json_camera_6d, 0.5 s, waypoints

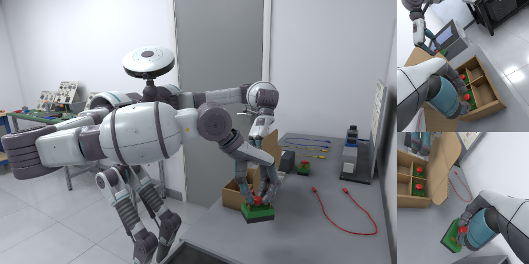R 159 175 652, 10 99 13, 95 -13 29, 14, tips 21 38 153, 30 73 154, 6 73 155. L 248 104 970, 14 97 21, 45 -25 86, 24, tips 21 -35 153, 30 -80 155, 5 -80 154. Base. Camera 1403, -5 -96 -26
{"right": {"position": [0.159, 0.175, 0.652], "rotation": [-0.307, -0.091, 0.947, 0.947, -0.129, 0.295], "gripper": 0.014, "thumb": [0.021, 0.038, 0.153], "index": [0.030, 0.073, 0.154], "middle": [0.006, 0.073, 0.155]}, "left": {"position": [0.248, 0.104, 0.970], "rotation": [-0.880, 0.026, 0.474, 0.453, -0.252, 0.855], "gripper": 0.024, "thumb": [0.021, -0.035, 0.153], "index": [0.030, -0.080, 0.155], "middle": [0.005, -0.080, 0.154]}, "base": [0.000, 0.000, 0.000]}

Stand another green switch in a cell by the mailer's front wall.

{"right": {"position": [0.092, 0.140, 0.716], "rotation": [-0.701, -0.019, 0.712, 0.698, -0.217, 0.682], "gripper": 0.001, "thumb": [0.022, 0.052, 0.149], "index": [0.030, 0.064, 0.151], "middle": [0.006, 0.068, 0.152]}, "left": {"position": [0.302, 0.064, 1.048], "rotation": [-0.840, 0.018, 0.543, 0.523, -0.239, 0.818], "gripper": 0.024, "thumb": [0.021, -0.035, 0.153], "index": [0.030, -0.080, 0.155], "middle": [0.005, -0.080, 0.154]}, "base": [0.000, 0.000, 0.000]}
